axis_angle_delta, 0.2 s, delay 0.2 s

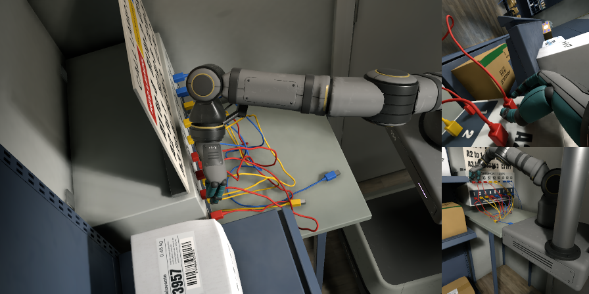R 628 75 1102, 35 6 -94, -1 100 6, 14, tips 15 21 104, 13 59 105, 6 37 57. Base. Camera 565 491 1883, 2 -54 -84, -96 22 -17

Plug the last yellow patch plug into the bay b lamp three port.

position: -4.6 -0.2 2.8; rotation: 0.05 0.64 -0.77 0.7; gripper: 1.4; thumb: -0.2 -0.1 0.1; index: 0.0 -0.1 0.0; middle: 0.0 0.0 0.5
base: 0.0 0.0 0.0
